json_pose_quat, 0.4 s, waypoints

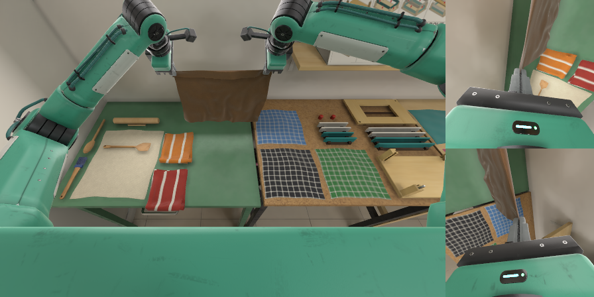R 687 -151 1177, 49 0 -87, 87 0 49, 3. L 684 173 1174, 48 0 -88, -88 0 -48, 3. Base. Head 0 55. Camera 129 0 1506, 57 0 -82, 0 -100 0
{"right": {"position": [0.687, -0.151, 1.177], "rotation": [0.180, 0.685, 0.682, 0.179], "gripper": 0.003}, "left": {"position": [0.684, 0.173, 1.174], "rotation": [0.175, -0.686, 0.683, -0.177], "gripper": 0.003}, "base": [0.000, 0.000, 0.000], "head": [0.000, 0.961]}

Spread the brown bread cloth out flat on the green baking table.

{"right": {"position": [0.687, -0.152, 1.178], "rotation": [0.179, 0.686, 0.682, 0.179], "gripper": 0.004}, "left": {"position": [0.684, 0.174, 1.174], "rotation": [0.175, -0.686, 0.684, -0.176], "gripper": 0.005}, "base": [-0.001, -0.001, 0.000], "head": [0.000, 0.958]}
